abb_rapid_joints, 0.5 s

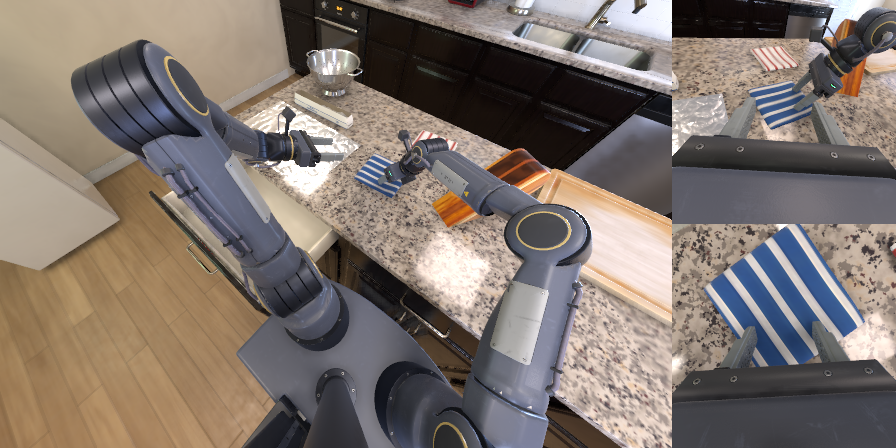R joints -25 74 29 55 139 -46 -11, 558 252 942, 19 44 -88, 91 -40 0, 68. L joints 75 7 20 117 72 62 50, 416 390 1083, 83 -45 -32, -44 -89 9, 68. Torso joints 538. Camera 23 46 1536, 39 33 -86, 65 -76 0
T_ROB_R: MoveAbsJ [-25.0,74.4,29.5,54.8,139.0,-46.1,-10.5], vmax, fine, tool0;
T_ROB_R: g_MoveTo 68.1;
T_ROB_L: MoveAbsJ [74.6,7.1,20.3,117.3,71.7,61.9,49.9], vmax, fine, tool0;
T_ROB_L: g_MoveTo 67.9;
Set_torso [538.3];

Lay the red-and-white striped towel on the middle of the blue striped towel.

T_ROB_R: MoveAbsJ [-24.9,57.2,23.3,87.7,136.5,-37.4,5.7], vmax, fine, tool0;
T_ROB_L: MoveAbsJ [55.2,17.1,26.6,110.1,68.6,30.7,62.5], vmax, fine, tool0;
Set_torso [539.1];
